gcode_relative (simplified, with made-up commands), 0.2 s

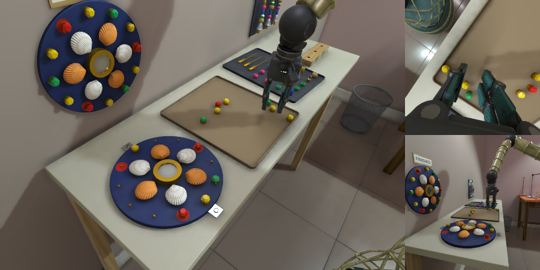R 630 -272 63, 0 1 -100, 100 8 0, 33. Base. Camera 631 418 523, 21 -70 -69, -93 -35 6

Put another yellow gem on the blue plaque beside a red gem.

G91 G1 X-4.9 Y-17.7 Z-7.6 A0.0 B0.0 C0.4 S33.0
